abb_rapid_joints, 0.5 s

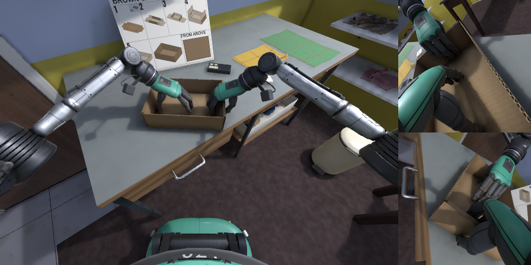R joints 68 38 -59 85 95 -69 -54, 544 -80 801, 1 7 -100, 5 100 7, 22, tips 15 31 123, 21 68 125, 4 69 125, -13 68 122, -28 65 109. L joints 67 33 -54 76 91 -77 -62, 564 96 795, 1 -3 -100, 3 100 -3, 96, tips 16 9 122, 21 -106 124, 4 -107 125, -13 -107 121, -28 -104 102. Torso joints 181. Base. Head 0 44. Camera 166 0 1217, 56 0 -83, 0 -100 0
T_ROB_R: MoveAbsJ [67.9,38.2,-59.4,85.1,95.3,-68.5,-53.6], vmax, fine, tool0;
T_ROB_R: g_MoveTo 22.2;
T_ROB_R: Set_thumb [15.4,31.3,123.5];
T_ROB_R: Set_index [20.8,68.3,125.4];
T_ROB_R: Set_middle [3.9,68.7,125.1];
T_ROB_R: Set_ring [-12.6,67.9,121.7];
T_ROB_R: Set_little [-27.6,65.4,109.2];
T_ROB_L: MoveAbsJ [67.1,32.6,-53.6,76.1,91.3,-76.9,-61.6], vmax, fine, tool0;
T_ROB_L: g_MoveTo 96.0;
T_ROB_L: Set_thumb [15.9,9.5,122.0];
T_ROB_L: Set_index [20.8,-105.8,124.1];
T_ROB_L: Set_middle [4.1,-106.6,125.3];
T_ROB_L: Set_ring [-12.6,-106.7,121.3];
T_ROB_L: Set_little [-28.0,-104.4,102.2];
Set_torso [181.4];
Set_base [0.0,0.0,0.0];
Set_head [0.0,44.0];

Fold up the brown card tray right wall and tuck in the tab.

T_ROB_R: MoveAbsJ [68.0,38.4,-59.3,84.9,95.2,-68.8,-53.7], vmax, fine, tool0;
T_ROB_R: g_MoveTo 0.0;
T_ROB_R: Set_thumb [19.4,65.0,108.3];
T_ROB_R: Set_index [19.9,45.1,118.3];
T_ROB_R: Set_middle [4.7,56.4,121.0];
T_ROB_R: Set_ring [-12.5,62.1,119.7];
T_ROB_R: Set_little [-27.6,63.3,109.2];
T_ROB_L: MoveAbsJ [66.8,32.4,-53.8,75.5,91.3,-76.9,-62.1], vmax, fine, tool0;
T_ROB_L: g_MoveTo 85.9;
T_ROB_L: Set_thumb [14.9,7.5,123.0];
T_ROB_L: Set_index [20.8,-106.7,123.5];
T_ROB_L: Set_middle [3.9,-102.5,126.3];
T_ROB_L: Set_ring [-12.5,-106.3,121.3];
T_ROB_L: Set_little [-28.2,-104.3,102.2];
